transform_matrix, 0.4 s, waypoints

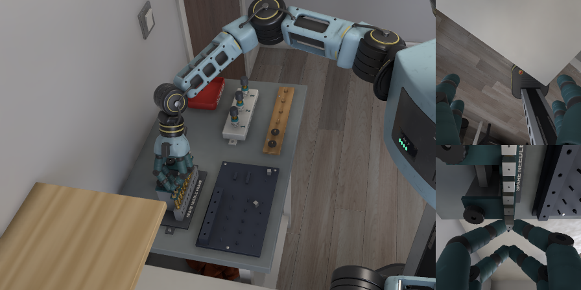R 568 -328 131, 25 36 -90, -82 57 0, 4, tips 19 -8 129, 19 11 130, -19 5 130, -19 -4 130. L 443 260 285, 0 0 -100, 0 -100 0, 112, tips 19 66 131, 19 -66 131, -19 -66 131, -19 66 131. Base. Camera 628 460 1072, -16 -66 -73, -93 35 -11
right matrix: -0.516 -0.819 0.251 0.568 -0.737 0.574 0.359 -0.328 -0.438 0.000 -0.899 0.131; gripper: 0.004; thumb: 0.019 -0.008 0.129; index: 0.019 0.011 0.130; middle: -0.019 0.005 0.130; ring: -0.019 -0.004 0.130
left matrix: 1.000 0.001 -0.002 0.443 0.001 -1.000 0.000 0.260 -0.002 0.000 -1.000 0.285; gripper: 0.112; thumb: 0.019 0.066 0.131; index: 0.019 -0.066 0.131; middle: -0.019 -0.066 0.131; ring: -0.019 0.066 0.131
base: 0.000 0.000 0.000

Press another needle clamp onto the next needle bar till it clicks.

right matrix: -0.515 -0.819 0.253 0.568 -0.736 0.574 0.358 -0.328 -0.438 -0.002 -0.899 0.117; gripper: 0.000; thumb: 0.019 0.013 0.117; index: 0.019 -0.026 0.103; middle: -0.019 -0.029 0.103; ring: -0.019 0.030 0.103
left matrix: 1.000 0.001 -0.001 0.443 0.001 -1.000 -0.001 0.260 -0.001 0.001 -1.000 0.285
